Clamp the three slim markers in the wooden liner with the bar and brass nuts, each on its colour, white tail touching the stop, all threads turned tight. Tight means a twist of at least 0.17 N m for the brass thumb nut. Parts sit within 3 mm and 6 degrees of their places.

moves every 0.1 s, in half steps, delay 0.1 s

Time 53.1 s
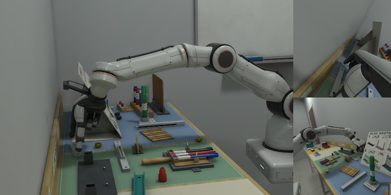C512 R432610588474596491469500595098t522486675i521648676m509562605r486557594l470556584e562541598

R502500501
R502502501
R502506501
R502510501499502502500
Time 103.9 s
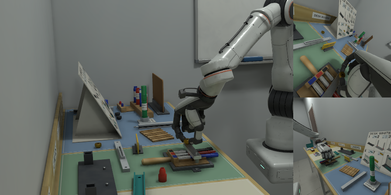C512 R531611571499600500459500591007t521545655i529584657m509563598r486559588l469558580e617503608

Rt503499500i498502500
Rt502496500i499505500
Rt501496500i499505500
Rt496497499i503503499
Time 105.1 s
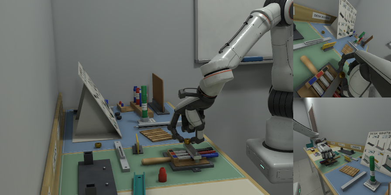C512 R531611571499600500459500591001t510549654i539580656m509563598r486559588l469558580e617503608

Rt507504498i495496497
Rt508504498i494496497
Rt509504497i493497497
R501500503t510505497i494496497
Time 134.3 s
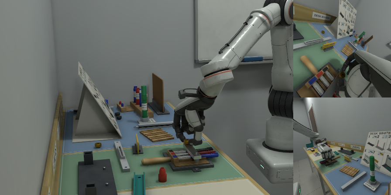C512 R530611571499600500459500591014t523541655i526591656m509562605r486557593l469557582e617503608

Ri499495500
Rt500499499i500495500
Rt500499499i500499500
Rt501507496i501493496m500500498r500500498l501500498
Rt502515494i502488493m500499495r500500496l501501496
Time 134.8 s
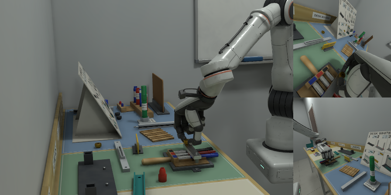C512 R530611571499600500459500591010t524544654i525587657m509562605r486557593l469556584e617503608

Rt502519492i503484491r500500496
Rt502517493m500500495r500500496l501501496
R501498503500506500500t502518493i503484492m500500495r500500496l501501497
R501498503500512500500r500501496l501501497
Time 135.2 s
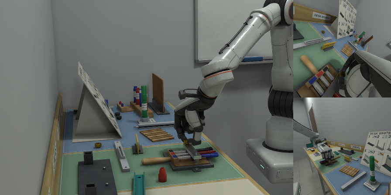C512 R531612571499600500459500591006t524546654i525586655m509562599r486557588l470557579e617503608

R499498502500514500500m500500496r500501496l500501497
R499498502500514500500m500500496r500501496l500501497
R501498503500514500500
R502498501500514500500t504517493m500501496r499501496l500501497
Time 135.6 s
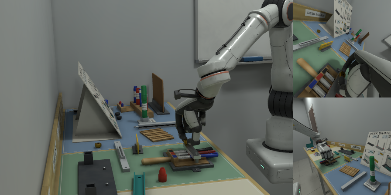C512 R530612571499600500469500595006t523547654i525586656m509561593r486558583l470558575e615504606

R502500501500514500500
R501500503500514500500
R501498503498514499500m500502499r500502499
R501500503499514497500
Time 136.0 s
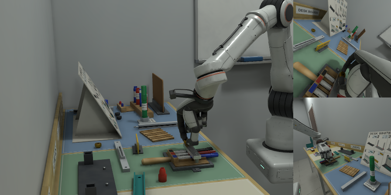C512 R531612571499600500479500598006t523547654i525586656m509563590r486559580l469559573e613504604

R502500501501514498500
R500498500500514500500
R499500502500514500500
R501500503500512500500
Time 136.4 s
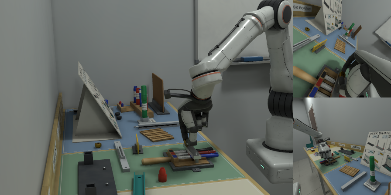C512 R531612571499600500490500599007t523547654i525586656m509564589r486560580l469559572e610505602

R502498501500512500500
R502498501500514500500
R500500500500514500500
R501500503498514499500
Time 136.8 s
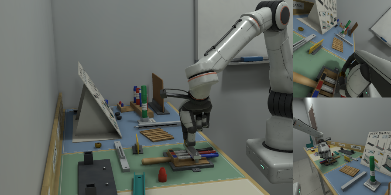C512 R531612571499600501500499600007t523547654i525586656m509564589r486560580l469559572e608506601

R501498503498514499500
R502498501500514500500
R500500500500510500500
R499500502500506500500
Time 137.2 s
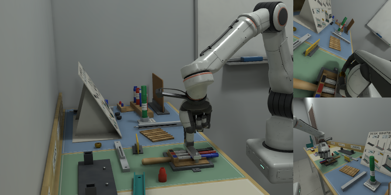C512 R531612571499600500509500600007t522547654i525586656m509564589r486560580l469559572e606507600

R501498503500506500500
R501498503500506500500
hold
R501498503500504500500
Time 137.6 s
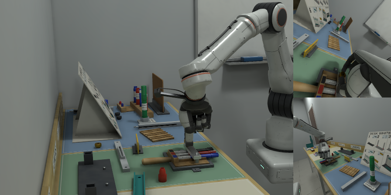C512 R531612571499600500513500599007t522547654i525586656m509564589r486560580l469559572e605508599

R501500503500506500500
R500500500498506499500
R500498500498506499500t506517492r499501499
R502498501500506500500
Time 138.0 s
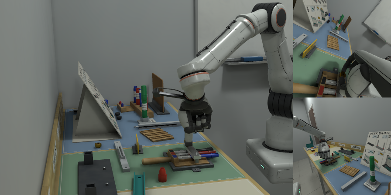C512 R531612571499600500516500599007t522547654i525586656m509564589r486560580l469559572e604508599

hold
R501498503500504500500
R501498503500506500500
R499498502500506500500
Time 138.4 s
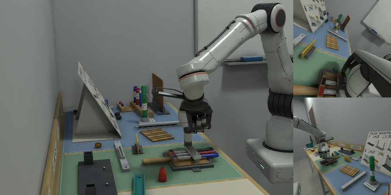C512 R531612571499600500519500598007t523547654i525586656m509564589r485561579l469559572e604508599

R499498502498506499500
R501498503498506499500
R501500503500506500500
R502500501500506500500
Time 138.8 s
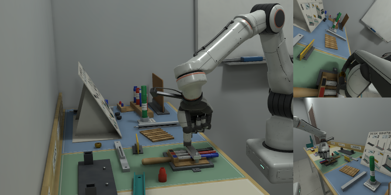C512 R531612571499600500523500597007t523547654i525586656m509564589r485561579l469559572e603509598

R500498500500510500500
R500498500500512500500
R501498503500510500500
R501498503498508499500
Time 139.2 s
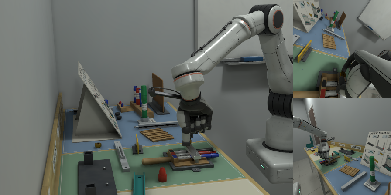C512 R531612571499600501529500596007t523547654i525586656m509564589r485561579l469559572e602510598

R502498501498506499500
R502498501500506500500
R502498501500506500500
R502498501500506500500
